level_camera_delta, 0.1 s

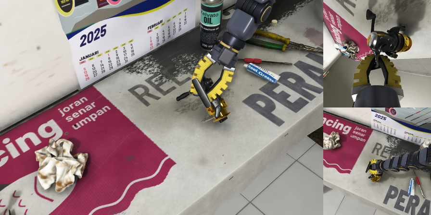R 51 472 497, -52 77 -38, 85 40 -34, 6. Camera 564, -4 72 69, 100 6 0

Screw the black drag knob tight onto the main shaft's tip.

R499499501495501504499
